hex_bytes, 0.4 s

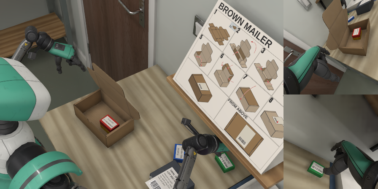R 305 1171 796, 32 93 16, 84 -36 40, 48, tips 15 4 125, 15 90 126, 7 44 74, -10 40 66, -22 39 59. L -298 1147 1168, 17 98 -1, -98 17 6, 62, tips 15 5 125, 15 -99 125, 6 -44 74, -10 -40 67, -21 -40 60. Base. Camera 2083, 0 74 67, 100 1 0

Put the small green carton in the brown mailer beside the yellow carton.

7FD7BD8DD91B7FB81F8BC8008328008017D88008008008008008008008008008008008008008008008005A9800800800800800800800800800800800800800800800800800800
